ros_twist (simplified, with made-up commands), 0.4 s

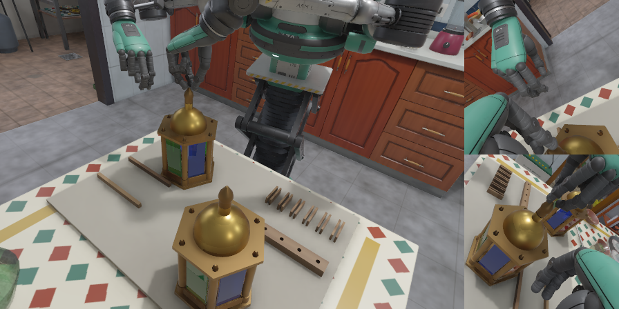R 484 -272 220, 5 -1 -100, 49 87 1, 30, tips 15 24 124, 24 69 125, 7 69 125, -10 41 65, -21 39 59. L 509 -111 267, -1 -1 -100, 2 100 -1, 5, tips 13 -36 124, 25 -54 127, 6 -57 126, -10 -40 65, -22 -40 57. Base. Camera 1015 194 515, -75 -28 -60, -41 91 10

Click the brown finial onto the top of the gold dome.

right_twist: {linear: {x: 0.000, y: 0.000, z: 0.000}, angular: {x: 0.00, y: 0.00, z: 0.00}}
right_gripper: {position: 0.030}
right_thumb: {thumb_x: 0.000, thumb_y: 0.000, thumb_z: 0.000}
right_index: {index_x: 0.000, index_y: 0.000, index_z: 0.000}
right_middle: {middle_x: 0.000, middle_y: 0.000, middle_z: 0.000}
right_ring: {ring_x: 0.000, ring_y: 0.000, ring_z: 0.000}
right_little: {little_x: 0.000, little_y: 0.000, little_z: 0.000}
left_twist: {linear: {x: 0.000, y: -0.008, z: -0.008}, angular: {x: 0.00, y: 0.00, z: 0.00}}
left_gripper: {position: 0.008}
left_thumb: {thumb_x: 0.003, thumb_y: -0.002, thumb_z: 0.001}
left_index: {index_x: -0.004, index_y: -0.001, index_z: -0.002}
left_middle: {middle_x: 0.000, middle_y: 0.001, middle_z: -0.002}
left_ring: {ring_x: 0.000, ring_y: 0.000, ring_z: 0.000}
left_little: {little_x: 0.002, little_y: 0.003, little_z: 0.006}
cmd_vel: {linear: {x: 0.000, y: 0.000}, angular: {z: 0.000}}
